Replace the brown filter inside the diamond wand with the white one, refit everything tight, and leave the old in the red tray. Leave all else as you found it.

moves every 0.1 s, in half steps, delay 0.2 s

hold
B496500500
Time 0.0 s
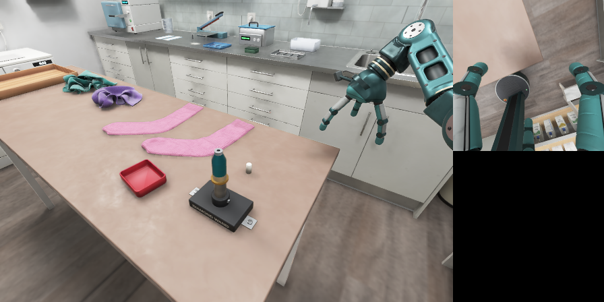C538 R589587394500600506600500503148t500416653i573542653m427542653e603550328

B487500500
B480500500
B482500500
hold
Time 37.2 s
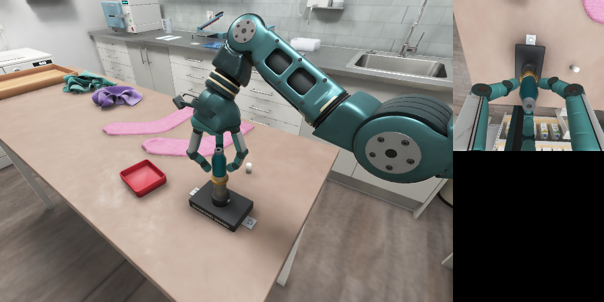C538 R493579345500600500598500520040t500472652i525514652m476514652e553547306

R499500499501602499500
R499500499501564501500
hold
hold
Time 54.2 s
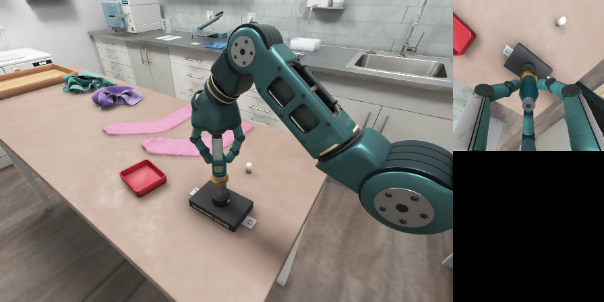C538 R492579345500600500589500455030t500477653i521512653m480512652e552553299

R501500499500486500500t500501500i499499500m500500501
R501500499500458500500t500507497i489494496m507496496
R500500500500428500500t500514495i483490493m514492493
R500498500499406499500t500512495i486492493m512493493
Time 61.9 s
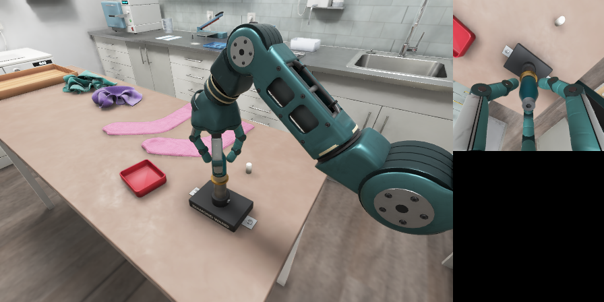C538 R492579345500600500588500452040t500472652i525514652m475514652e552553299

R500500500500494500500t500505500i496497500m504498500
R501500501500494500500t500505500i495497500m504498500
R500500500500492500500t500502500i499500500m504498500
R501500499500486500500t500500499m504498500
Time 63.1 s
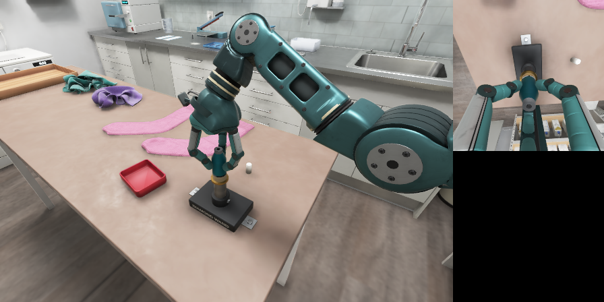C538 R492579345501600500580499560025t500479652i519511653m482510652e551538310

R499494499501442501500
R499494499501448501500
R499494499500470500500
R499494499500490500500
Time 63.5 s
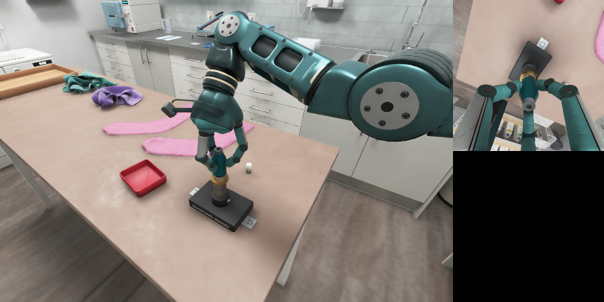C538 R492579345500600500548500588025t500479652i519511652m482510652e546523313

hold
hold
R499496499500502500500t500513495i484490492m514492493
R499498499500506500500t500504499i495497498m504498498
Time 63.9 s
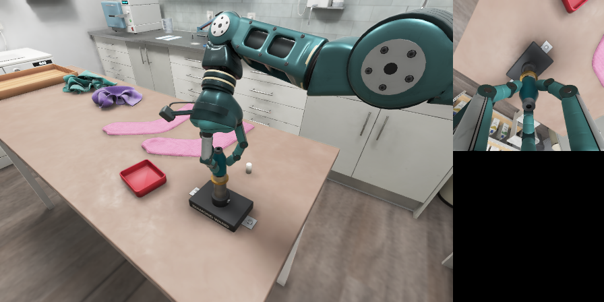C538 R492579345500600500540500592025t500479652i519511652m482510652e546520314

R499498499500506500500t500499500i501500500m499500500
R500500497500506500500t500499500i501501500m499501500
R499500499500512500500t500498500i501501500m499501500
R500502500500520500500t500498499i502501499m499501499
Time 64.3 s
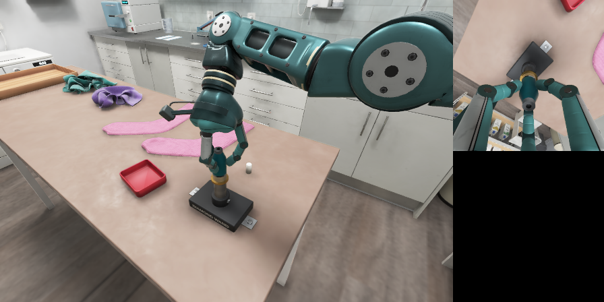C538 R492579345500600500544500590029t500478653i521512653m480511652e546521314

R500502500501542499500t500495499i504502499m496502499
R501502499501568499500t500495500m495503500
R501502499500592500500
R503500500500606500500m498501501
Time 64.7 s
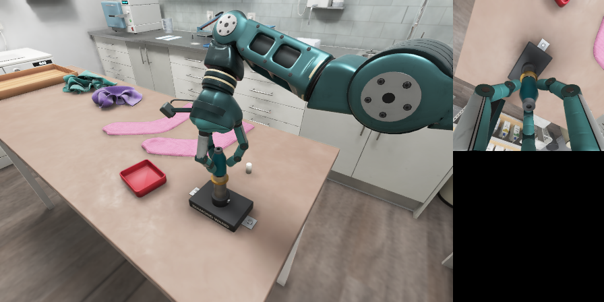C538 R492579345501600500564499577035t500474652i523513652m478513652e549534311

R501500499500610500500
R500500497501610501500
R499500499501610499500
R499500499501602499500
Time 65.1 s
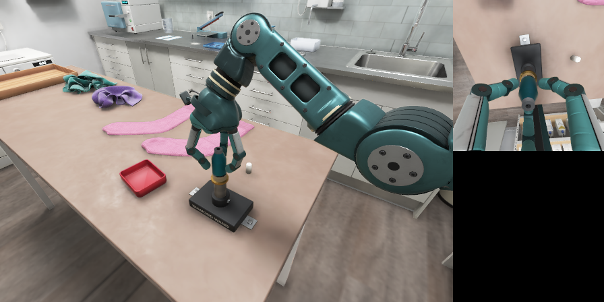C538 R492579345500600499600500510040t500472653i525514652m475515653e553549303

R497498497501564501500
R499500499501524501500
hold
hold
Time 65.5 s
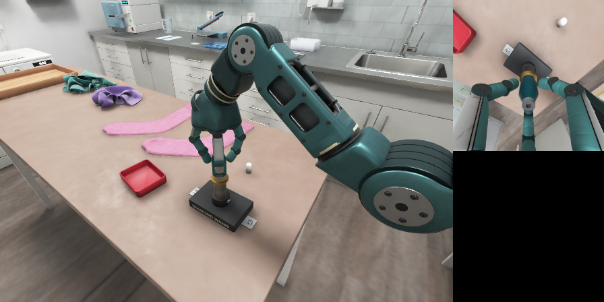C538 R492579345500600500587500451040t500472653i525514652m475514653e552553299

hold
hold
R499500499499496499500t500505500i496498500m505497500
R500500500499494499500
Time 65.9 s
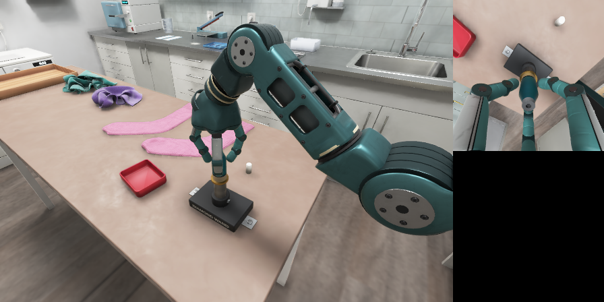C538 R492579345500600500587500452040t500472653i525514652m475514653e552553299

R501498501500494500500t500505500
R501498501500494500500t500505500i496498500m505497500
R500500500500494500500t500505500i496498500m505497500
R501500499500486500500t500501500
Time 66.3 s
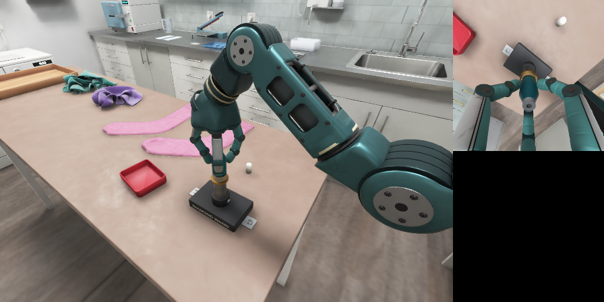C538 R492579345500600500589500455031t500477653i521512652m480512653e552552299

R501500499500458500500t500504498i496498498m504497498
R501500499500428500500t500511495i488493494m512493493
R500498500499406499500t500518491i481489489m519489488
R500498500497394500500t500519491i479488488m521488488
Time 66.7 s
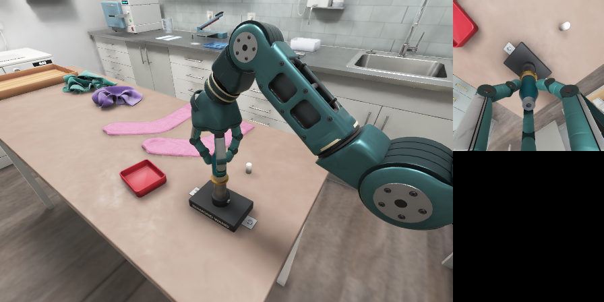C538 R492579345501600500597499477028t500477653i520512653m482510653e553551302

R500496500499390501500
R500494500499394501500
R499496499499414501500
R500498500499434501500
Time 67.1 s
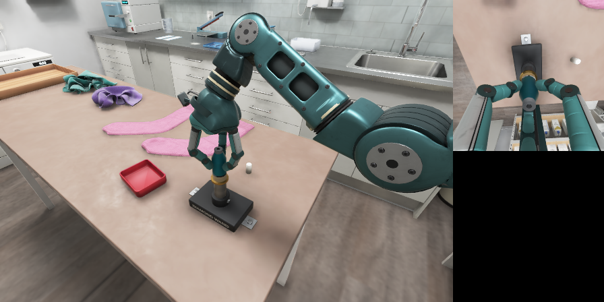C538 R492579345501600500580499560025t500479652i519511652m483510652e550538310

R499500501499442501500
R499498501500448500500
R501498499500468500500
hold
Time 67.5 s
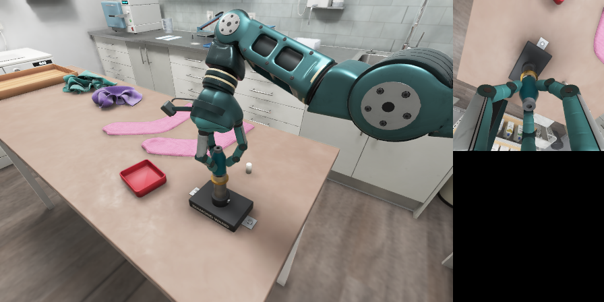C538 R492578345501600500544500590025t500479652i519511652m483510652e546522314

hold
hold
R500490500500516500500
R499478499500530500500
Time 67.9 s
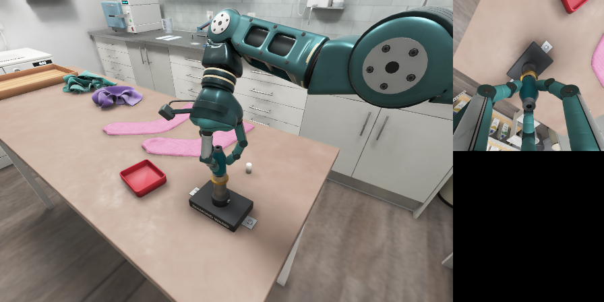C538 R492578345500600500540500592025t500479652i519511652m483510652e546520314

R500474497500536500500
R501474499500536500500
R501472499500536500500
R504470501500536500500
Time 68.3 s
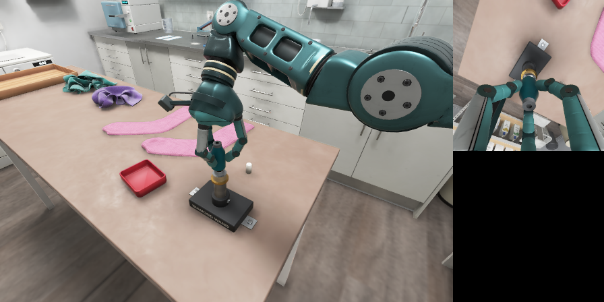C538 R492574344500600500559500581025t500479652i519511652m483510652e548529312

R519474507500538500500
R536480512500538500500
R551494515500536500500
R561510519500536500500i480487489
